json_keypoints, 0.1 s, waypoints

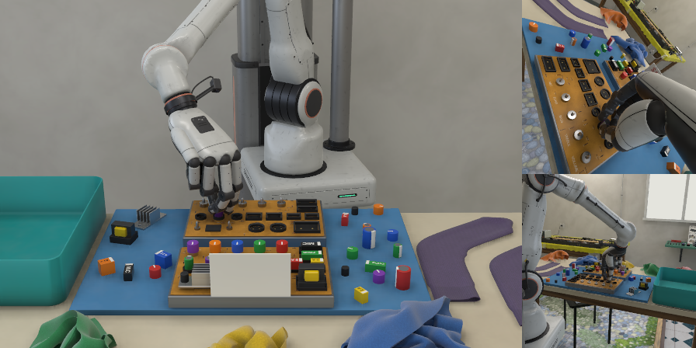R 464 -250 65, 1 0 -100, 88 47 1, 0, tips 22 57 175, 35 82 179, 7 71 174, -14 61 80, -31 59 72. Base. Camera 1850 -422 684, -91 17 -37, 19 98 -1
{"arm": {"points": [462.4, -249.4, 184.6, 455.1, -254.3, 64.5, 472.7, -244.9, 64.7], "thumb": [22.0, 57.1, 174.9], "index": [35.1, 82.1, 179.0], "middle": [7.5, 70.6, 173.7], "ring": [-14.5, 61.5, 79.6], "little": [-31.4, 58.9, 71.9]}, "base": [0.0, 0.0, 0.000]}

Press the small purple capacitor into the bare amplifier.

{"arm": {"points": [462.1, -249.5, 184.3, 455.1, -254.4, 64.2, 472.7, -244.9, 64.4], "thumb": [21.9, 56.8, 174.8], "index": [34.8, 82.7, 178.9], "middle": [7.6, 71.7, 173.7], "ring": [-14.0, 61.1, 80.6], "little": [-30.8, 58.9, 71.9]}, "base": [-0.1, 0.2, 0.000]}
